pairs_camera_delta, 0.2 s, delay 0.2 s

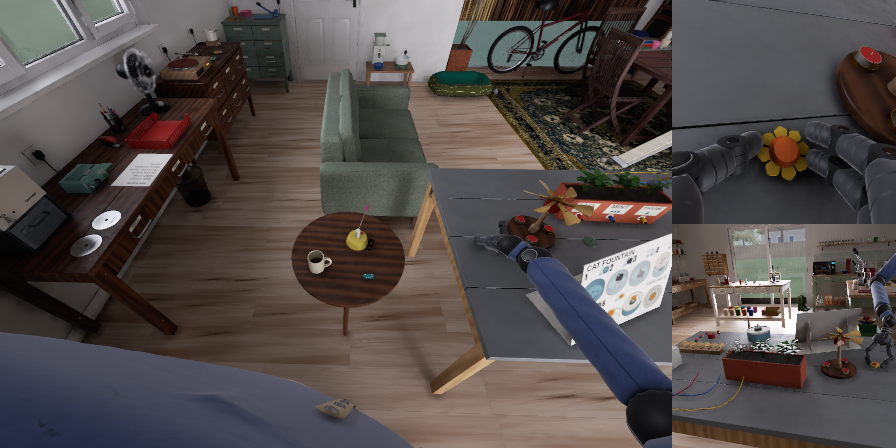R 667 72 1139, 32 -1 95, 95 8 -32, 40, tips 0 -32 176, 15 29 177, -15 32 178. Base. Camera 1713, -1 -66 -75

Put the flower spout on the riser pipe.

position x=+0 y=-12 z=-13 grip=-18 thumb thumb_x=+0 thumb_y=+6 thumb_z=-1 index index_x=+0 index_y=-4 index_z=+0 middle middle_x=+0 middle_y=-9 middle_z=-2 | base forward=+0 left=+0 turn_left=+0.0
